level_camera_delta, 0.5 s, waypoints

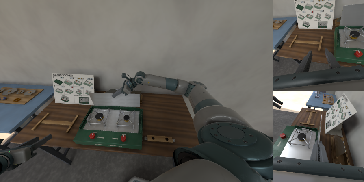R -173 489 527, -76 64 6, 7 0 100, 2. L -509 523 218, -15 65 75, 98 0 20, 52. Base. Head -32 40. Camera 717, 0 65 76, 100 0 0

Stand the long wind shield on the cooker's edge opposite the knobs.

R498511500500500502499 L500500500500500500500 B500500500
